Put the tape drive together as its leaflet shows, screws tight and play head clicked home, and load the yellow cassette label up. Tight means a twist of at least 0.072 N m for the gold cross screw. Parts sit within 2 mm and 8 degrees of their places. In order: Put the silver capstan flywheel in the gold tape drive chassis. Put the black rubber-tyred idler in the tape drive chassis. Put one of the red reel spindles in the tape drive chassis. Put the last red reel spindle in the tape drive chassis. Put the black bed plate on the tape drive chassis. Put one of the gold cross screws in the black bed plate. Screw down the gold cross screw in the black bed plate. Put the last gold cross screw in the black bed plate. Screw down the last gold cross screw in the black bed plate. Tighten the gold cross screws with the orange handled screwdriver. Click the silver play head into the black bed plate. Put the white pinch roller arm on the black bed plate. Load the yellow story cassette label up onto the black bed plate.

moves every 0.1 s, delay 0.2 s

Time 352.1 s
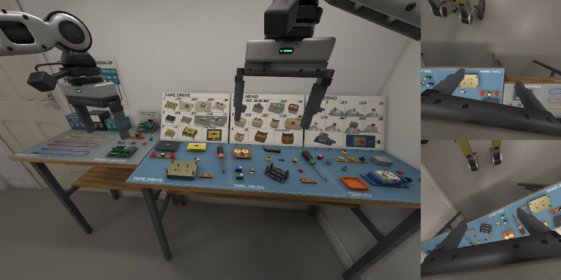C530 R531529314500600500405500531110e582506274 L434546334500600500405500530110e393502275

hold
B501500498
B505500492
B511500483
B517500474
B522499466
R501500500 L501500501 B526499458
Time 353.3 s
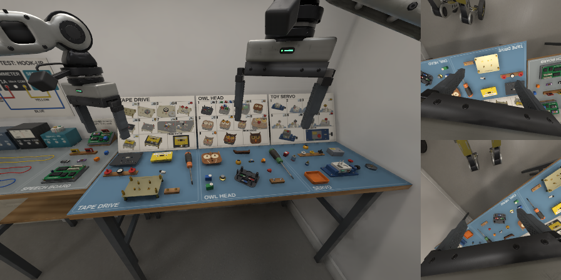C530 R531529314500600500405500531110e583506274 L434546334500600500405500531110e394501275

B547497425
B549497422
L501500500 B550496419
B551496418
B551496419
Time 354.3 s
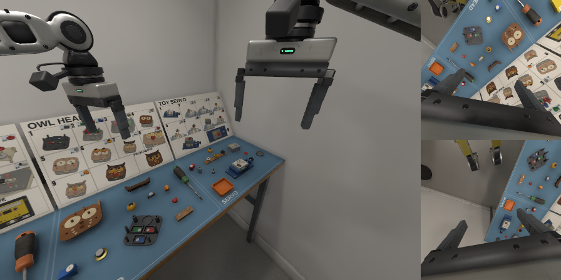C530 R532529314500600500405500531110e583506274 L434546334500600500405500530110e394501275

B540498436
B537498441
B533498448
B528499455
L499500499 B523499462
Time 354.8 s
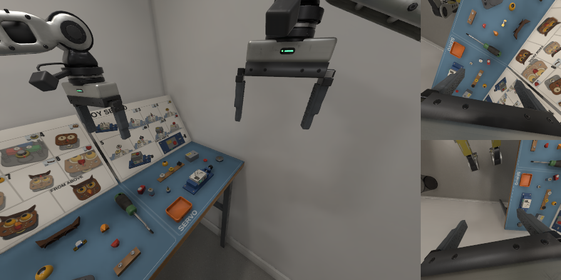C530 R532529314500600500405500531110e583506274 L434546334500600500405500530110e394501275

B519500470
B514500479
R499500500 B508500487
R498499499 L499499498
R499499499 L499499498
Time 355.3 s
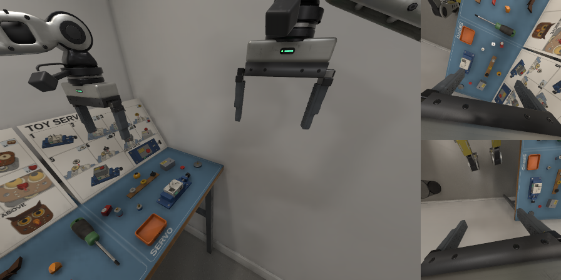C530 R531529314500600500405500531110e583506274 L434546334500600500405500530110e393501275

hold
hold
hold
hold
hold
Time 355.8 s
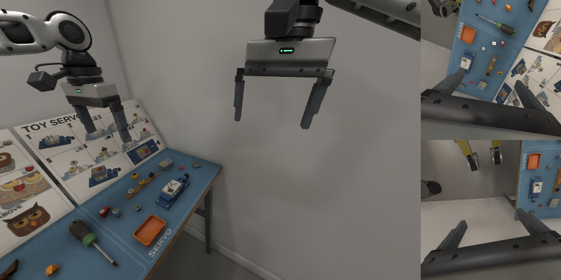C530 R531529314500600500405500531110e583506274 L434546334500600500405500530110e393502275

hold
L498500500500499500500
L495501500500498499500
L493502500501497498500
L490503500501496498500e494505494
L488504501501496497500e494505492
L487506501501495496500e492509492
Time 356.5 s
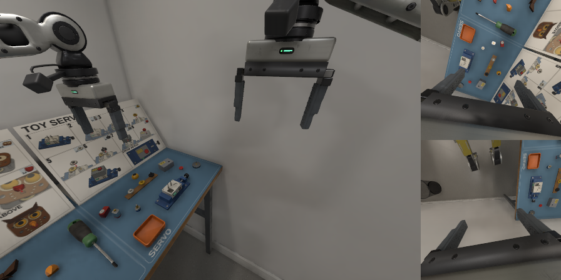C530 R531529314500600500405500531110e583506274 L431547334502600501404502526110e391504273

L486508500501494496500e490513492
L485509500501493495500e489515492
L485512500501493495500e489517492
L487515501500494494500e489520493
L489517502500494493500e490521494
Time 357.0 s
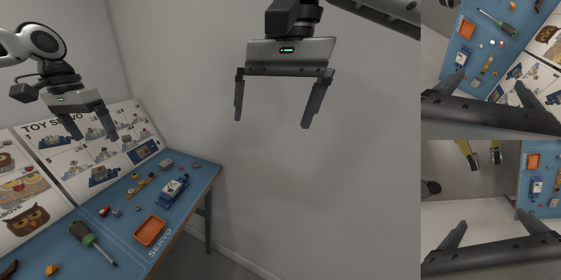C530 R531529314500600500405500531110e583506274 L423551334511599504402510515110e386511269

L492519502500495493500e491523496
L496521502499496493500e492526499
L501522504499496493500e494527502
L506523506499497493500e496527504
L512523507499499493500e498528508
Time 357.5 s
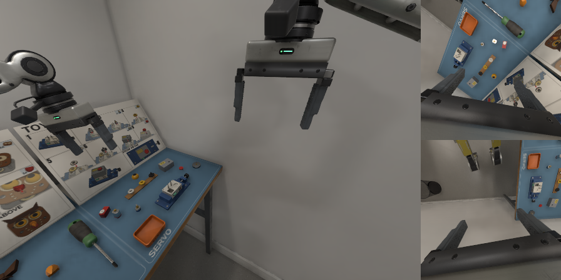C530 R531529314500600500405500531110e583506274 L420562336524597505403524506110e381525267

L517522508499501493500e500527513
L522521510500502494500e504523516
L527519511500504495500e506522518
Re500500500 L531516511500505496500e509519521
L533512511500506497500e510514524
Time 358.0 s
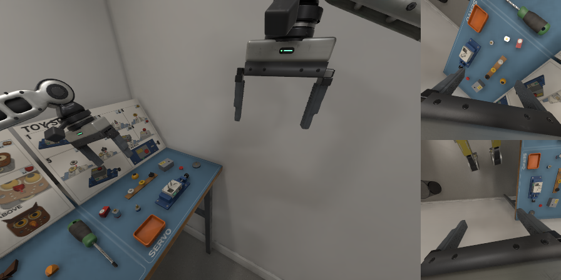C530 R531529314500600500405500530110e583506274 L430574340536593503407536508110e382539275

L537509512501507499500e512510525
L537507511502507501500e514506525
L536503510503507502500e514502523
L535501509504508503500e516497524
L532498509504508504500e517492524
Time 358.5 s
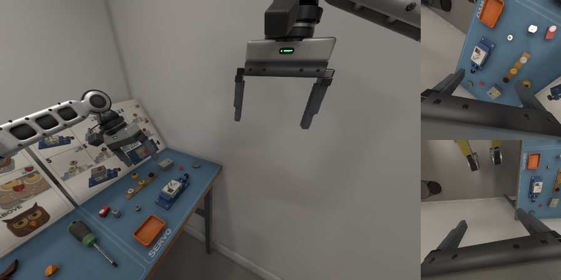C530 R531529314500600500405500531110e583506274 L449578346537593500409536520110e389543288

L529496509505507505500e516490521
Re500501500 L526495508505507505500e517488519
L523494507506506506500e517486517
L520492507506505507500e515484514
L517492507506505507500e515481512
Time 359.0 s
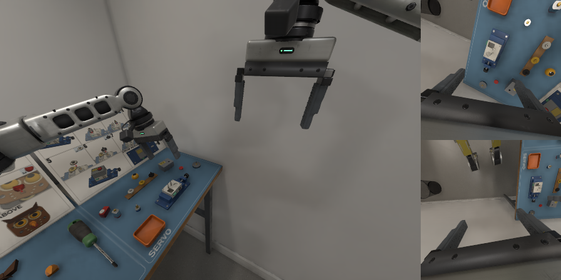C530 R531529314500600500405500530110e583506275 L464577351527596504410524536110e399538299

L513492507506504507500e514482510
L510491506506503506500e511485507
L508492505505503506500e510485506
L506493505505502505500e508487504
L505494505504502504500e507488503
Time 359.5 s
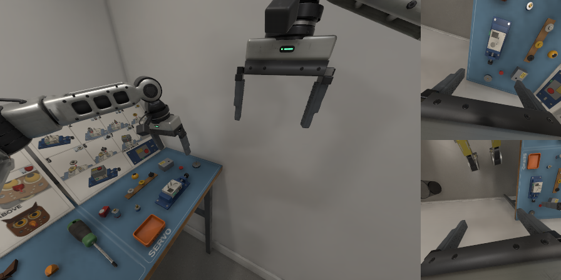C530 R531529314500600500405500530110e582506275 L471572355515598513411508544110e406528305

L503495503503501504500e506490502
L502496502503501503500e504492501
L501497502
hold
hold
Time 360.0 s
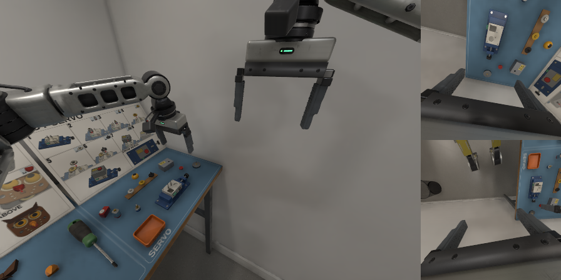C530 R531529314500600500405500531110e582506275 L473569357510598518411500546110e408524306

L501501501500500501490
L504508507
L507517514500500500482
L511526523
L515532529500500500481
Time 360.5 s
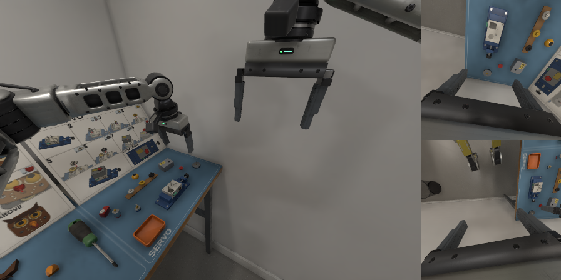C530 R531529314500600500405500531110e583506275 L475573360509598518411500546081e411525308

L517534531
L516534530501500500491
L513532526e525512512
L510529520e521510509
L507524513
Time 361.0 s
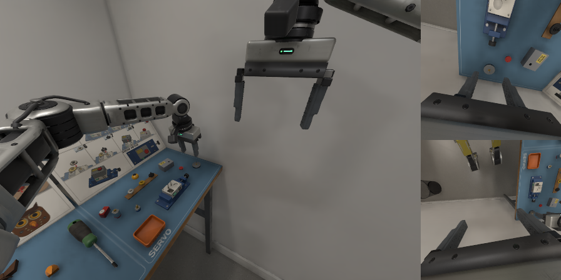C530 R531529314500600500405500531110e583506275 L483591375509598518411500546053e425531316

L504520507
L502511503
L500503501500500500503
hold
L500499500500500500496
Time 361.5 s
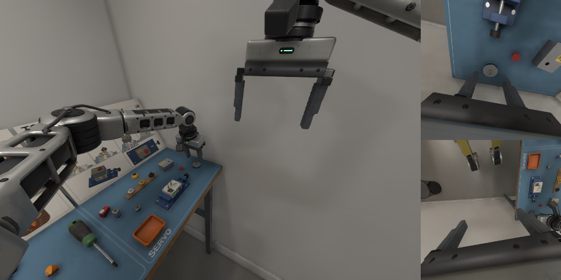C530 R531529314500600500405500531110e582506275 L485599379509598518411500546056e430535318

hold
hold
L500500500
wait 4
L501508501
L502516501500500499500
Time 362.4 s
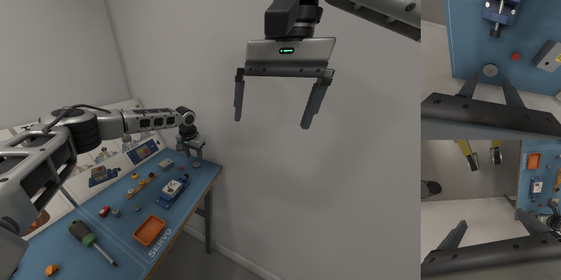C530 R531529314500600500405500531110e582506275 L485599379509598518411500546052e430535318

L502520501
L502518502
L502516502
L501512502
L500507501
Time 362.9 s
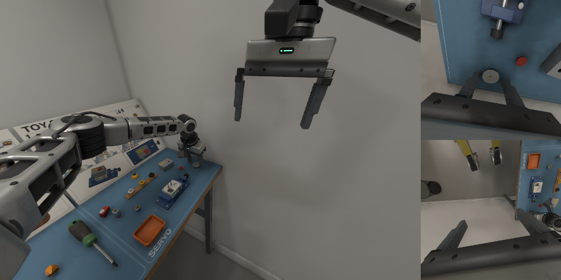C530 R531529314500600500405500531110e582506275 L486608380510598518411500546052e431540318

L500502501
hold
hold
L500500500500499500460
L500500500500499500460
L500500500500500500460
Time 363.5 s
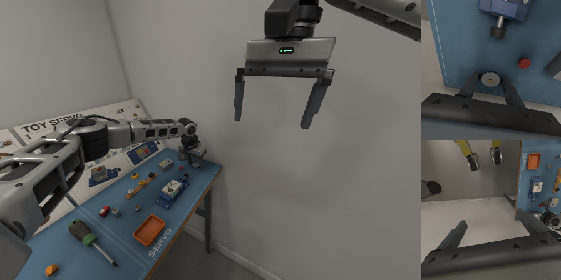C530 R531529314500600500405500531110e582506275 L486610380510598519411500546051e432541319

L500500500500500500490
L500500500500500500490
L500500500500500500490
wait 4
L499488498
L498475495e492484497
L497464493
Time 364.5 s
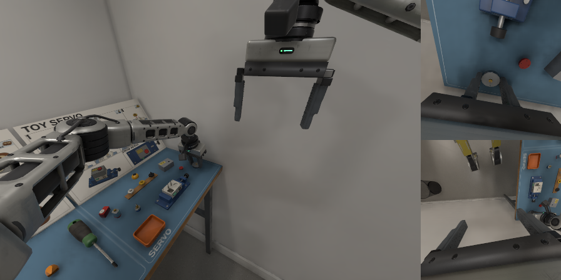C530 R531529314500600500405500531110e582506274 L486608380510598518411500546039e431540318

L495461490
L493465482
L491472471
L488482461
L487491454e466494482
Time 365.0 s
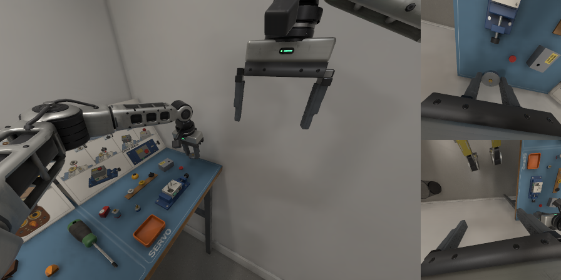C530 R531529314500600500405500531110e582506275 L482590371510598519411500546039e422531315

L486496451e468496481
L486497450e470498480
L486497450e473501480
L487496453e475501480
L490497462
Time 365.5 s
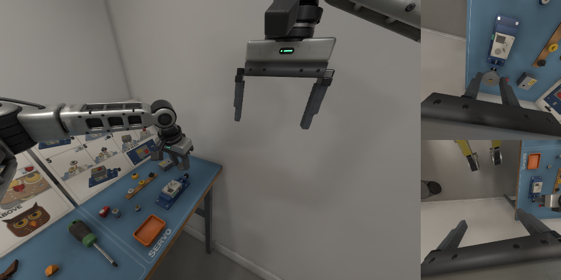C530 R531529314500600500405500531110e583506275 L475586345510598519411500546039e404529304

L493499473
L496500486
hold
hold
hold
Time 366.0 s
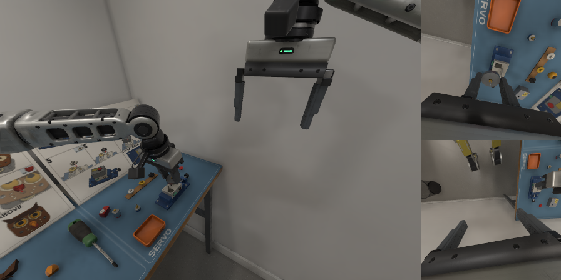C530 R531529314500600500405500531110e583506275 L472585333510598519411500546039e398530298

B498500502
B493500506
B486500512
B479500519
B471499525
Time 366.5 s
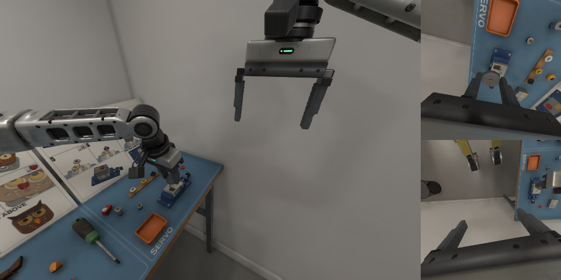C530 R531529314500600500405500531110e582506274 L472586333510598518411500546039e398530298

B464499531
R499499499 B458499536
L499499499 B453498541
B448497546
R500500499 B443497551
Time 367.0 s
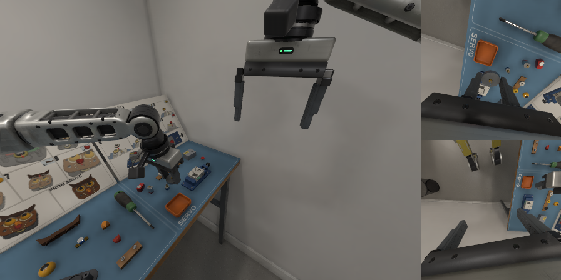C530 R531529314500600500405500531110e582506274 L472586333510598518411501546039e398530298

B439497554
B435497557
B432497559
B430496561
B429496562
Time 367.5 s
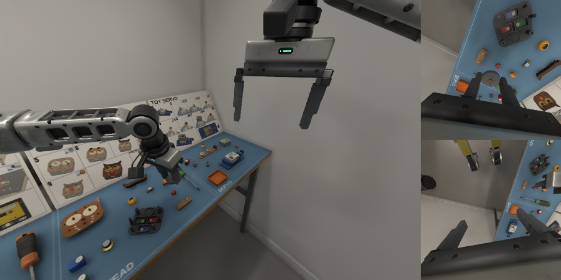C530 R531529314500600500405500531110e582506275 L472585333510598518411501546039e398530298

L500500500 B429496563
B429496563
R500500500 B430495562
B432496560
B435496558
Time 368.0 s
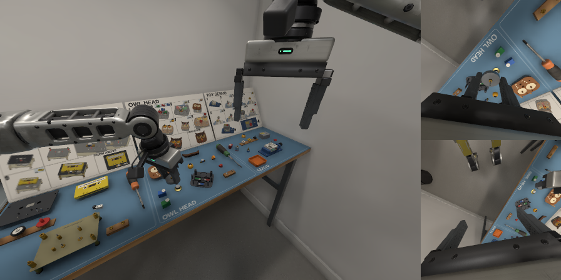C530 R531529314500600500405500531110e582506275 L472586333510598519411501546039e398530298

B438497555
B442497551
B446498547
B451498543
B457499538
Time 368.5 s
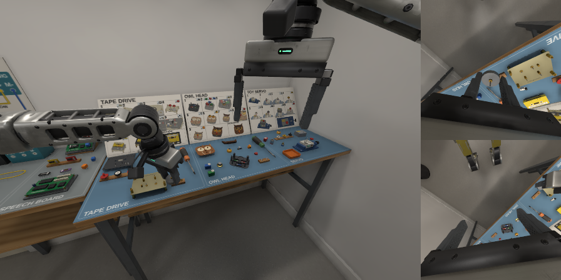C530 R531529314500600500405500531110e582506275 L472585333510598519411501546039e398530298

L501500500 B464499532
B470499527
B477499521
R501500500 B484500514
R502500501 L501500501 B491500507
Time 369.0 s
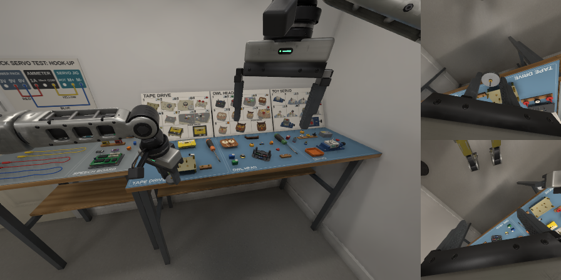C530 R531529314500600500405500531110e582506275 L472585333510598519411500546039e398530299

B499500504
B510500509
B522501519
B533501529
R499501501 B542502538
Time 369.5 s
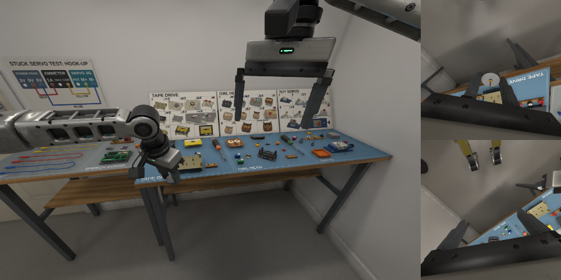C530 R531529314500600500405500531110e582506275 L472585333510598519411500546039e398530299

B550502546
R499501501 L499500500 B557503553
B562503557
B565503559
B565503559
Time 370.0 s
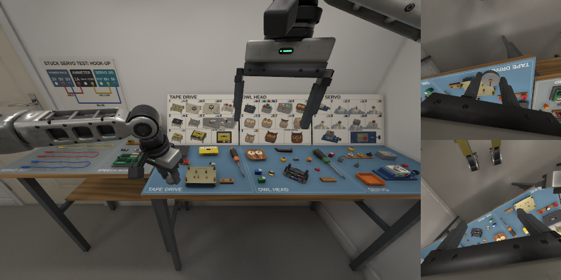C530 R531529314500600500405500531110e582506275 L472585333510598519411500546039e398530298

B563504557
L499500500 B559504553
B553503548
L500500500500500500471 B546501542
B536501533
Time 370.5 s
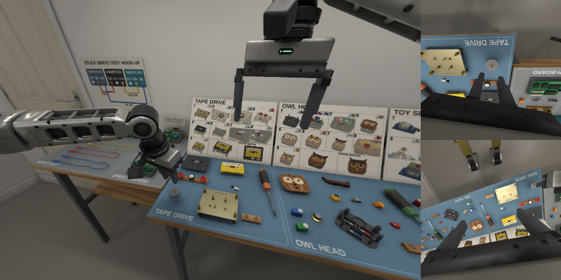C530 R531529314500600500405500531110e582506274 L471585333510598518411501546029e398530298

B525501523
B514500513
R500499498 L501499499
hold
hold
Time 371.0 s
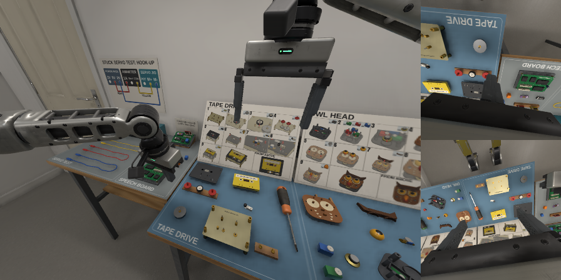C530 R531529314500600500405500531110e582506274 L472585333510598518411501546000e398530298

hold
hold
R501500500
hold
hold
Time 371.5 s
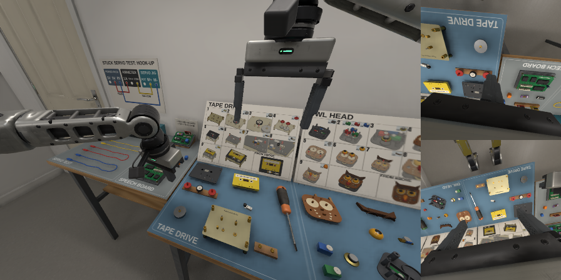C530 R531529314500600500405500531110e583506275 L472585333510598518411500546000e398530299

R509507496e512500495 L504506492496500502518
R519515492e525500488 L508512483493500504540
R529522489e534498480 L512518477490500506540
R534527486e538496473 L513523475489500506522
R537529485e537496469 L510525481492500504500
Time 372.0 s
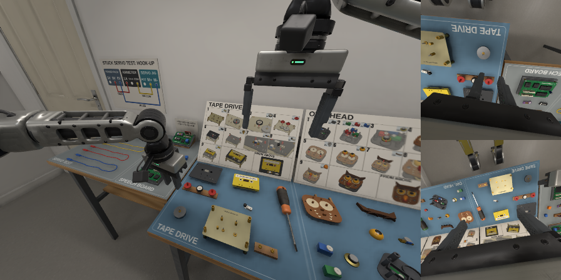C530 R539535311500600500405500531110e592506270 L475590327505599509411500546040e403530303

R537529485e535505472 L505523489495500503500
R536529485e534514476 L502521495
R537530485 L501518498499500500500
R538529485 L500510499
R537529485 L500503500
